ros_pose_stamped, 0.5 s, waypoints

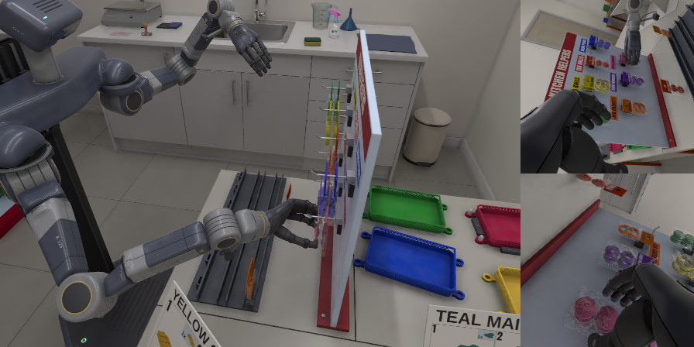R 720 -126 167, 94 -2 -35, 2 100 -2, 53, tips 15 12 125, 21 80 125, 4 81 126, -13 80 122, -27 81 109. L 501 341 382, 60 0 -80, -30 93 -22, 64, tips 15 -7 125, 21 -86 126, 4 -86 125, -12 -86 122, -27 -89 109. Base. Camera 705 -726 788, -15 78 -60, 98 18 0
right_pose: {position: {x: 0.7202, y: -0.1256, z: 0.1669}, orientation: {x: 0.003, y: 0.822, z: -0.011, w: 0.569}}
right_gripper: {position: 0.0532}
right_thumb: {thumb_x: 0.0151, thumb_y: 0.0122, thumb_z: 0.1246}
right_index: {index_x: 0.0209, index_y: 0.0803, index_z: 0.1255}
right_middle: {middle_x: 0.0038, middle_y: 0.0806, middle_z: 0.1255}
right_ring: {ring_x: -0.0127, ring_y: 0.0801, ring_z: 0.1218}
right_little: {little_x: -0.0271, little_y: 0.0811, little_z: 0.1093}
left_pose: {position: {x: 0.5008, y: 0.3409, z: 0.3823}, orientation: {x: -0.179, y: 0.932, z: -0.058, w: 0.309}}
left_gripper: {position: 0.0635}
left_thumb: {thumb_x: 0.0146, thumb_y: -0.0073, thumb_z: 0.1248}
left_index: {index_x: 0.0213, index_y: -0.0858, index_z: 0.1257}
left_middle: {middle_x: 0.0038, middle_y: -0.0857, middle_z: 0.1251}
left_ring: {ring_x: -0.0123, ring_y: -0.0864, ring_z: 0.1221}
left_little: {little_x: -0.0271, little_y: -0.0888, little_z: 0.1092}
base: {forward: 0.0000, left: 0.0000, turn_left: 0.000}

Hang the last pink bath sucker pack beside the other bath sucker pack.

right_pose: {position: {x: 0.7162, y: -0.1258, z: 0.1635}, orientation: {x: 0.003, y: 0.823, z: -0.011, w: 0.568}}
right_gripper: {position: 0.0601}
right_thumb: {thumb_x: 0.0155, thumb_y: 0.0083, thumb_z: 0.1246}
right_index: {index_x: 0.0209, index_y: 0.0846, index_z: 0.1255}
right_middle: {middle_x: 0.0038, middle_y: 0.0847, middle_z: 0.1255}
right_ring: {ring_x: -0.0127, ring_y: 0.0841, ring_z: 0.1218}
right_little: {little_x: -0.0271, little_y: 0.0836, little_z: 0.1093}
left_gripper: {position: 0.0632}
left_thumb: {thumb_x: 0.0147, thumb_y: -0.0074, thumb_z: 0.1248}
left_index: {index_x: 0.0213, index_y: -0.0860, index_z: 0.1257}
left_middle: {middle_x: 0.0038, middle_y: -0.0853, middle_z: 0.1251}
left_ring: {ring_x: -0.0123, ring_y: -0.0866, ring_z: 0.1221}
base: {forward: 0.0000, left: 0.0001, turn_left: 0.000}
